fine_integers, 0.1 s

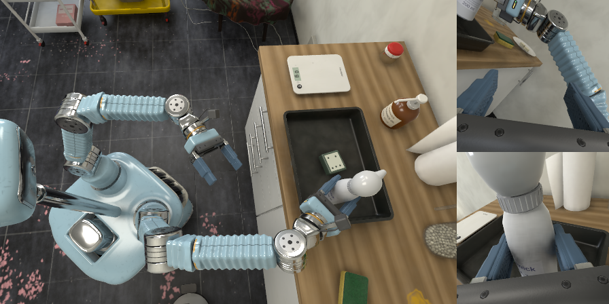R 481 -598 1074, 97 -16 -19, -16 -99 0, 55. L 326 -328 1039, -24 -97 -3, -85 20 49, 94. Camera 186 -409 1672, 28 16 -95, 64 -77 6
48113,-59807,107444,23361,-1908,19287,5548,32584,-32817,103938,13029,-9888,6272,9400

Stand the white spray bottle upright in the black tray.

48117,-59921,105540,23353,-1909,19298,3233,32585,-32806,103945,13030,-9887,6273,9400
